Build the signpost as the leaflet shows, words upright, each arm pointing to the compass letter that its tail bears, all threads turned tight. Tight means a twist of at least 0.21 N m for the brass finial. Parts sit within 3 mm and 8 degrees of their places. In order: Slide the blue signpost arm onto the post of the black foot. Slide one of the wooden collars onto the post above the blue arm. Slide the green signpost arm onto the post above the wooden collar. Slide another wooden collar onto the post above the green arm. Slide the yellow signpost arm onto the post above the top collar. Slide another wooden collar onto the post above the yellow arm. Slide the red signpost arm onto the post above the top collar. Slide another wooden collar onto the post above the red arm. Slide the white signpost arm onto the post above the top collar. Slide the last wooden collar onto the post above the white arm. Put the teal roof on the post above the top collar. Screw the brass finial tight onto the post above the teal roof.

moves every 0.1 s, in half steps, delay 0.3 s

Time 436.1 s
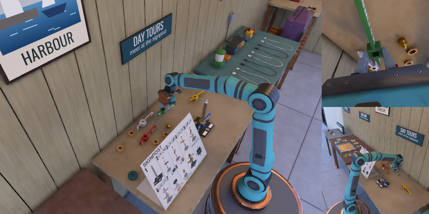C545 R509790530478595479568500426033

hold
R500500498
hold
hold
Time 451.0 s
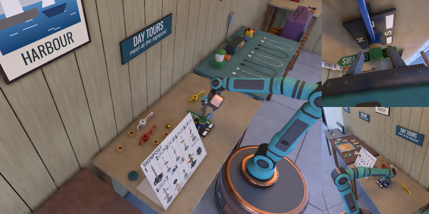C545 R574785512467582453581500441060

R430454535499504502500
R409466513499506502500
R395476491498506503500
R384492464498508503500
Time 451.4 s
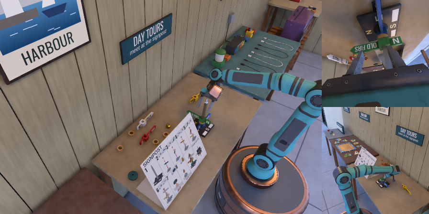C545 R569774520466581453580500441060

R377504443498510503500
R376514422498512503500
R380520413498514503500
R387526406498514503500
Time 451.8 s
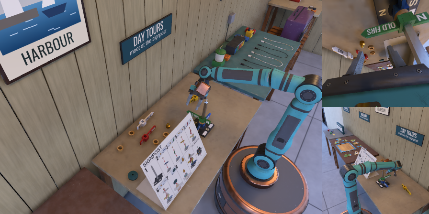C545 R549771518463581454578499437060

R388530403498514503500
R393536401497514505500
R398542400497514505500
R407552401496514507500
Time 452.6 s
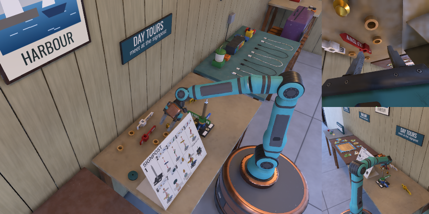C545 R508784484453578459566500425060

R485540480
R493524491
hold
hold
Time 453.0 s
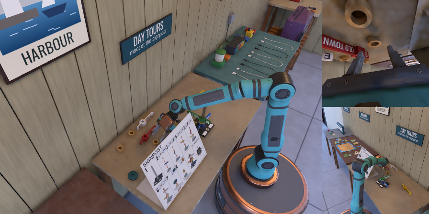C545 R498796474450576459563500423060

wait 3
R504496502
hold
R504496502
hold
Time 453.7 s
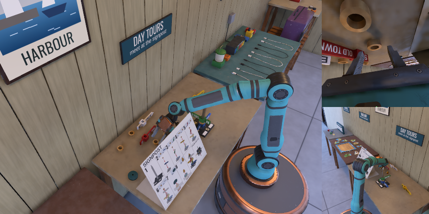C545 R498798473449576459563500423060

hold
R500508500
R497518497499502502500
R495522496
R496518494
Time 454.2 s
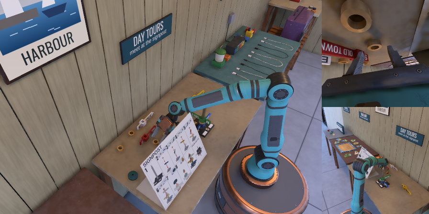C545 R498798474449576459563500423060

R497510497
hold
R502500501
R502498501500500500460
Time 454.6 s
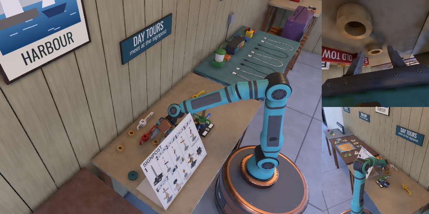C545 R497802473449575459563500422060

R502498501500500500460
R502498501500500500460
R503498499500500500490
R503498499500500500490
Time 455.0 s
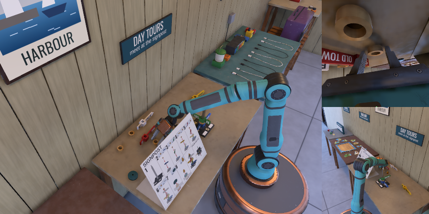C545 R496803473449575459563500422037

R503498499500500500490
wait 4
R504470502
R507442505500502500500
R517408520500508500500
R531392539503516499500
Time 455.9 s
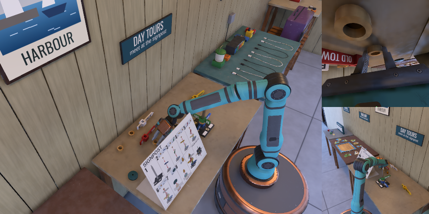C545 R496803473449575459563500422034

R547384558503524499500
R558386569503532497500
R566392574503536497500
R571396575503538497500
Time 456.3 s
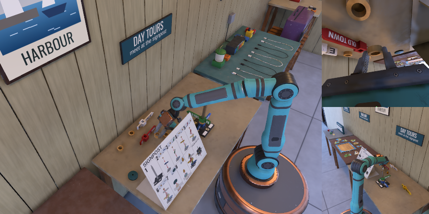C545 R500787477447576463557500418034

R580398567503540496500
R591402559502542498500
R603408545500542498500
R612414534500542500500
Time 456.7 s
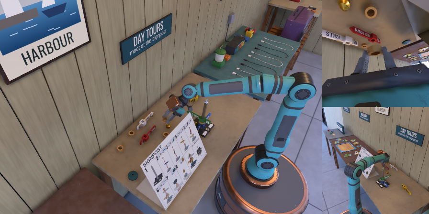C545 R512767491441577476538500407034

R618420526500542502500
R624426522502540502500
R628432519502540502500
R627438520501540502500
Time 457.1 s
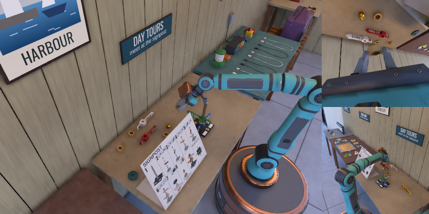C545 R531751499438578492512499401034

R620446518501538504500
R608456521502534504500
R587476520501528502500
R566496521501524502500
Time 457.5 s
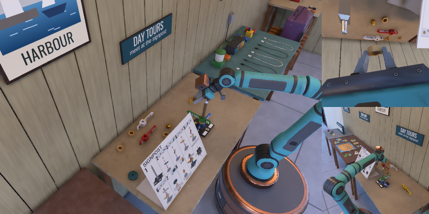C545 R554739503437577509486500401034

R537512520501518502500
R515518516502512499500
R501516512502506499500
R498506504
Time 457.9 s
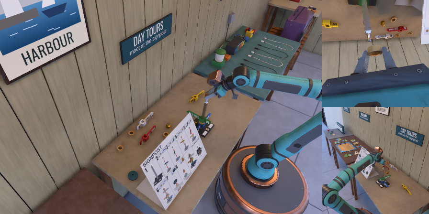C545 R569735507437575520469500405034

hold
hold
hold
hold
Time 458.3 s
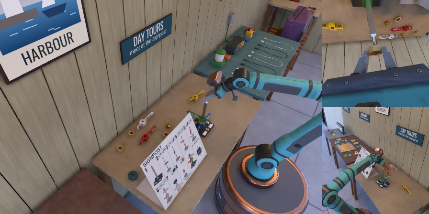C545 R570738509439575523465500406034

R499500498
hold
R500500497
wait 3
R502518499
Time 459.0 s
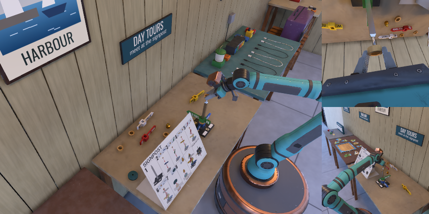C545 R570738509439575523465500406034

R503538498498500501500
R503546498
R503538498
R502530499
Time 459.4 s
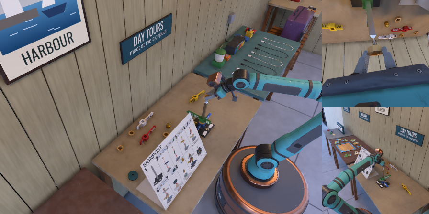C545 R570740508439575523465500406034

R502528499
R502540499
R502560499
R502584499
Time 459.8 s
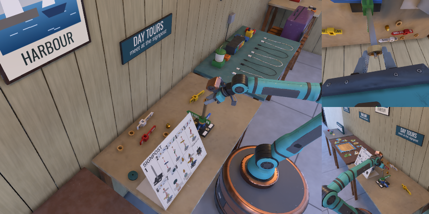C545 R570747508438575523465500406034

R502604499
R502608499
R502598499
R502576499
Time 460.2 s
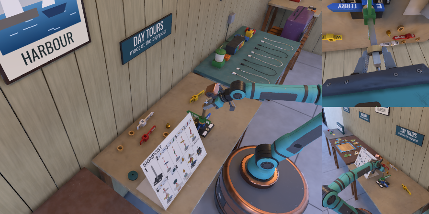C545 R570759508438575523465500406034

R502554499
R502532499
R502514499
R502504499
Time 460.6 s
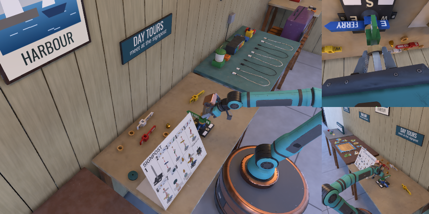C545 R570777508438575523465500406034

R502500499500500500526
hold
hold
hold
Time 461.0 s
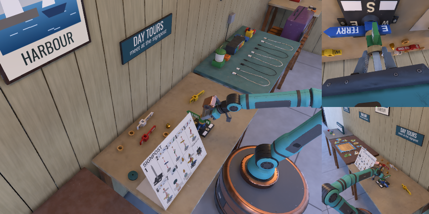C545 R570780508438575523465500406034

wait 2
R515480494
R533462491500500497500
R546448496499494491500
R550452508495484484500
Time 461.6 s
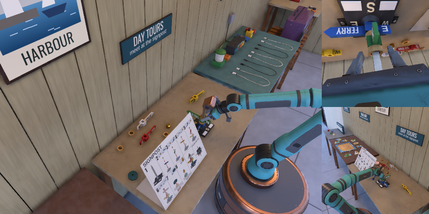C545 R570780508438575523465500406060

R542460527494476475500
R533472540493468469500
R517480558493462461500
R504486573494458457500
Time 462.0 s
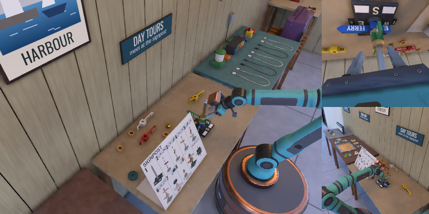C545 R578772508442580518471500404060

R490494585496458454500
R479502590499458453500
R472512591503458452500
R471520590507458452500
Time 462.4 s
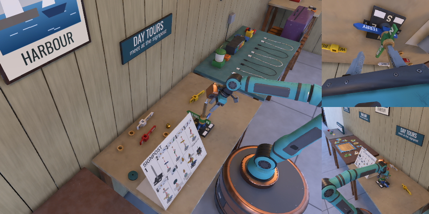C545 R581768519461592503495501400060

R470526589511458452500
R471528589515458453500
R470530589517458455500
R469532591519458457500
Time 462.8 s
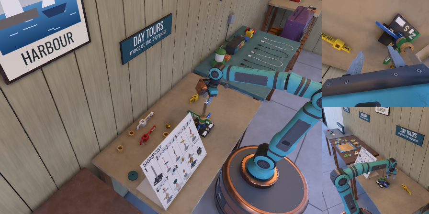C545 R576770536489599498522500402060

R469536592523458460500
R472540593524458462500
R473544591526460465500
R476550586526464469500
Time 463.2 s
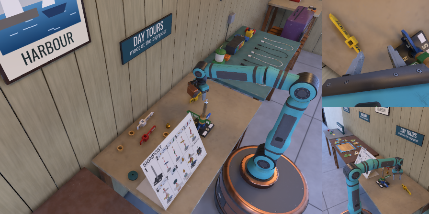C545 R571776553517598509548500412060

R484556571522472477500
R494560554517480484500
R502552532
R506540517
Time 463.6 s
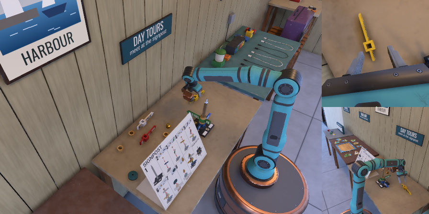C545 R565785569533590530568500427060

R505522506
hold
hold
hold
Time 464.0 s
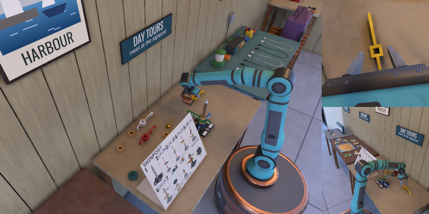C545 R565794575535586537572500431060

R504508500
R508518503
R508524503
R508520503
R505512502
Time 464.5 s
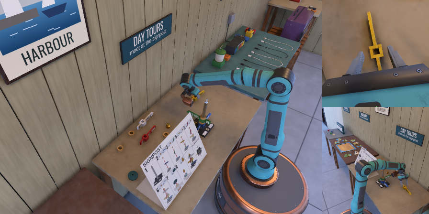C545 R566796575535586537572500431060

hold
R502500499
R502498499500498500460
R502498499500498500460
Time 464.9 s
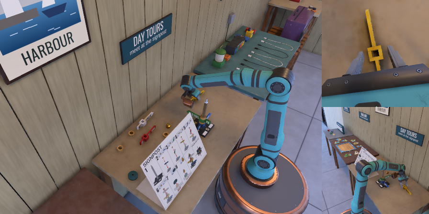C545 R567800576535586537572500431060

R502498499500500500460
R502498499501500502467
hold
R502498499500500500500
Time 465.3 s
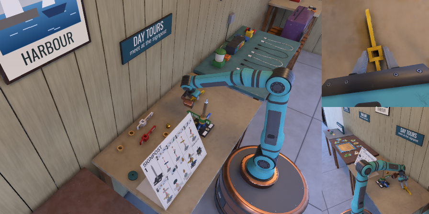C545 R567800576535586537573500432033

hold
hold
hold
R502470499
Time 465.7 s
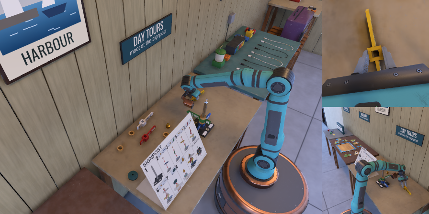C545 R567800576534586537573501432033

R503442497501504502500
R506416484499518503500
R513408470499536503500
R518414457498552501500
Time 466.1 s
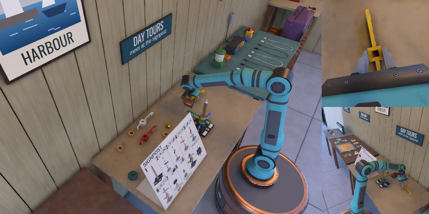C545 R567798576535586537573500431033

R520424448498562501500
R521434444497568502500
R520440442498570504500
R521446442499572504500
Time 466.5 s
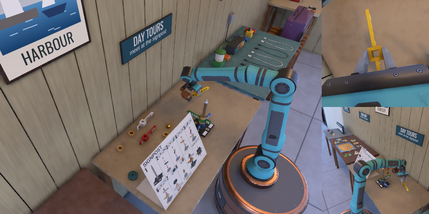C545 R569782571541587527554501416033

R519448444499572504500
R519448444500570504500
R516448443500570504500
R517450442501570504500
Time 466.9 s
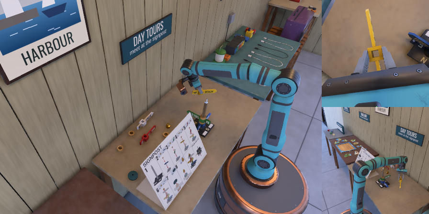C545 R572771560546588506512501401033

R514450444499570504500
R516450444499570504500
R515448444502570504500
R515450444502570502500
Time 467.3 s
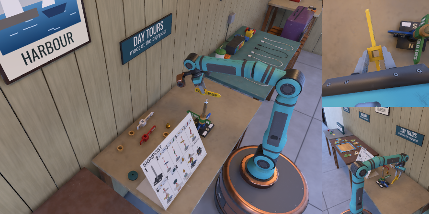C545 R575762550542590486467501406033

R513448446500570502500
R512446446500570500500
R511442447497568499500
R510442447496568498500
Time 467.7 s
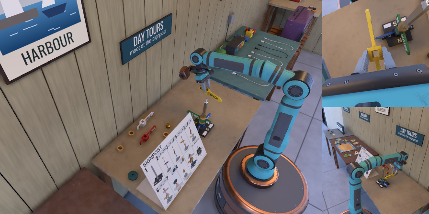C545 R578753539530591470429501430033

R510442447494570499500
R507442449493570498500
R503444448493570499500
R494450452491568499500
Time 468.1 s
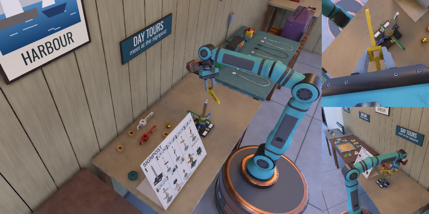C545 R579743530515590459405501467033

R487460452493570501500
R480470453493568502500
R475482452496564501500
R470498453496554502500
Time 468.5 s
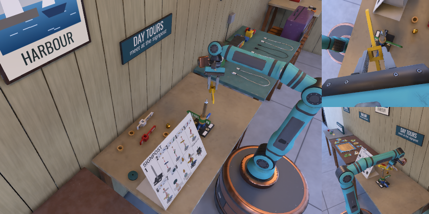C545 R579733520495588453401501512033

R469512455498544502500
R474522463498530502500
R481520471500518502500
R490514482
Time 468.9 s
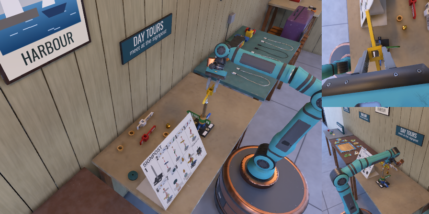C545 R574731512476586456413501549033

hold
hold
hold
R502498499
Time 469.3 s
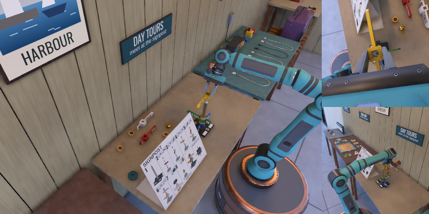C545 R570735507471586459419500558033

R502502499
R502520499
R502540499
R502546499
R502542499
R502542499
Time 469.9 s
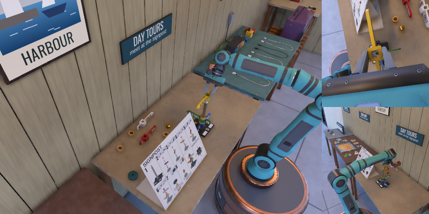C545 R570737507471586459419500558033

R502548499
R502572499
R502594499
R502604499
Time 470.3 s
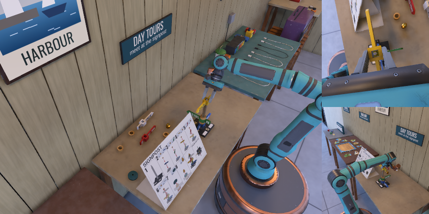C545 R570746507471586459419500558033

R502598499
R502578499
R502556499
R502532499
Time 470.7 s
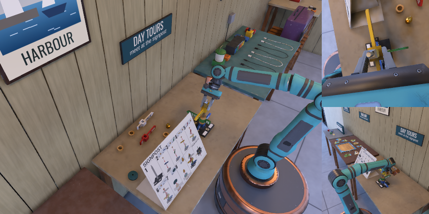C545 R570763507471586458419501558033

R502516499
hold
R502500499500500500526
hold
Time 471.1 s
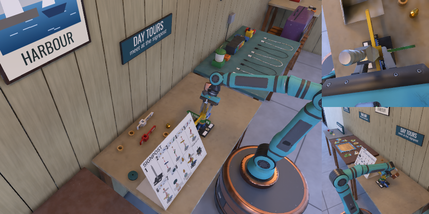C545 R570774507471586459419500558033

hold
hold
hold
hold
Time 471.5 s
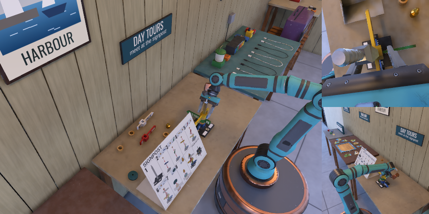C545 R570774507471586458419501558059

R509476510
R516454522502498499500
R520444534506488498500
R515452539509478495500
R497470538513466493500
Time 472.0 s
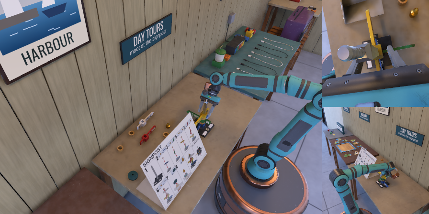C545 R571772508471586459419500558059

R482484534516458491500
R463498529521450491500
R447506523524444493500
R433512512525440494500
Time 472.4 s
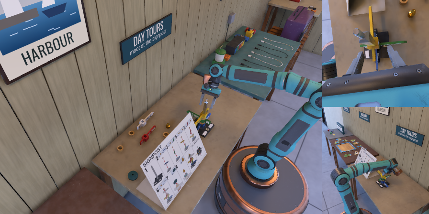C545 R572764515480590460411500545059

R422516499528438496500
R416518489528438500500
R413518485526440504500
R411518482524440506500
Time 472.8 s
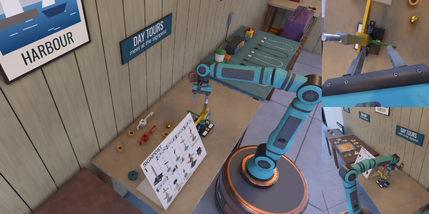C545 R562766519497595470401500510059

R407518480524442509500
R406520478525442511500
R404518477523442512500
R404518476521440514500
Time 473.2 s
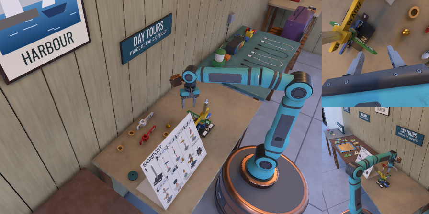C545 R545769517504599488404500470059

R402518475521440518500
R401518474519440521500
R400516473517442523500
R400516472512442524500
